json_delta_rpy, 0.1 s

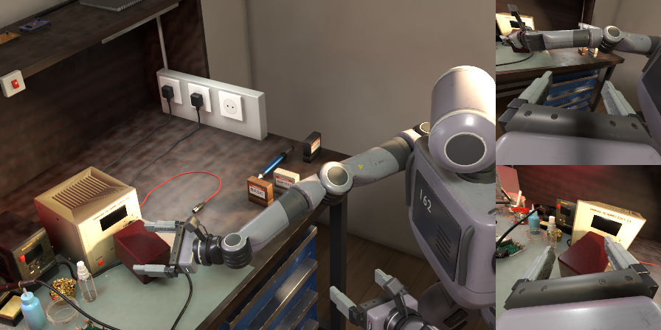R 775 -96 95, 92 -39 -8, -33 -86 38, 94. L 369 151 110, 27 -95 -15, -96 -27 -5, 94. Camera 676 1004 1001, -11 -83 -55, -98 18 -8

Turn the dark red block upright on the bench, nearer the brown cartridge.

{"right": {"position": {"x": 1.8, "y": -1.1, "z": -0.3}, "rotation": {"roll": 0.0, "pitch": 0.0, "yaw": 0.7}}}
